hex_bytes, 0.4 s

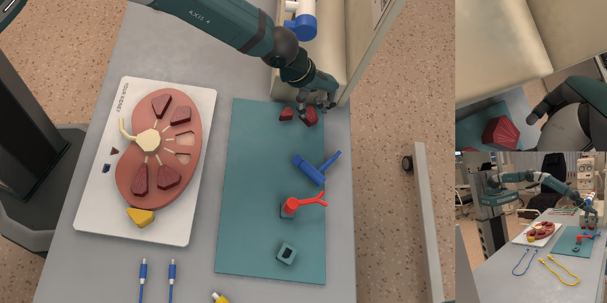R 246 756 484, 7 96 -26, 96 0 27, 24, tips 15 20 124, 15 74 125, 7 44 74. Camera 1664, 5 90 44, 100 -5 0

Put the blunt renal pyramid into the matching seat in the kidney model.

84B8008FF80C80E80BC1C800800800800800800800800800
